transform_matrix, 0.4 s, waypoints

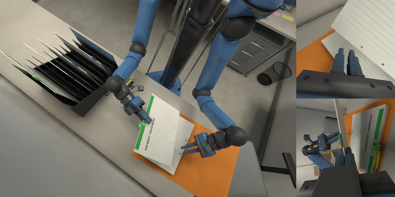R 539 215 157, -3 93 -36, 33 -33 -89, 6. L 503 433 113, 59 -30 -75, -53 -84 -8, 13. Base. Camera 681 260 760, -34 -19 -92, -69 71 11
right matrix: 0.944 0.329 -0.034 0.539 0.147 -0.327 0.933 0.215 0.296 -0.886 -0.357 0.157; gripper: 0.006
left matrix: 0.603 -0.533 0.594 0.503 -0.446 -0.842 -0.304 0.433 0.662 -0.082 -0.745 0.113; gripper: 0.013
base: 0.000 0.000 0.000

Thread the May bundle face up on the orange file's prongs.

right matrix: 0.989 0.112 0.097 0.524 -0.070 -0.230 0.971 0.235 0.131 -0.967 -0.220 0.130; gripper: 0.000
left matrix: 0.713 -0.414 0.565 0.473 -0.420 -0.898 -0.128 0.466 0.561 -0.146 -0.815 0.093
